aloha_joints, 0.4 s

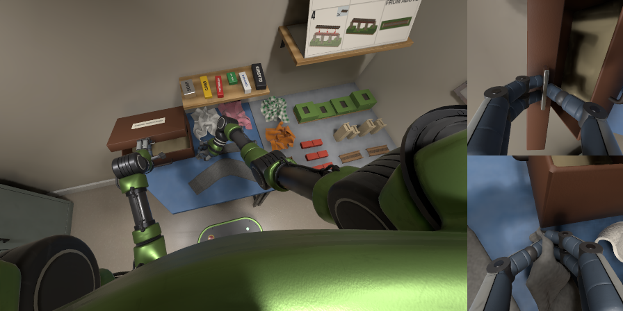R joints -14 24 45 42 -93 -4, 538 47 33, 21 63 -75, 98 -13 16, 0, tips 0 -4 142, 12 8 146, -12 8 146. L joints 6 -12 117 2 -82 -6, 546 249 212, 89 -1 -45, -45 0 -89, 0, tips 0 8 142, 12 -10 145, -12 -9 145. Torso joints 756. Base. Camera 91 -15 939, 40 -10 -91, -24 -97 0
[0.099, -0.209, 2.045, 0.042, -1.436, -0.104, 0.00, 0.000, 0.008, 0.142, 0.012, -0.010, 0.145, -0.012, -0.009, 0.145, -0.242, 0.421, 0.780, 0.726, -1.623, -0.062, 0.00, 0.000, -0.004, 0.142, 0.012, 0.008, 0.146, -0.012, 0.008, 0.146, 0.756, 0.000, 0.000, 0.000]

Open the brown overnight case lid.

[0.104, -0.202, 2.037, 0.044, -1.441, -0.107, 0.00, 0.000, -0.013, 0.130, 0.012, 0.007, 0.137, -0.012, 0.008, 0.136, -0.253, 0.425, 0.760, 0.734, -1.599, -0.058, 0.00, 0.000, 0.015, 0.130, 0.012, -0.012, 0.135, -0.012, -0.011, 0.136, 0.756, 0.000, 0.000, 0.000]
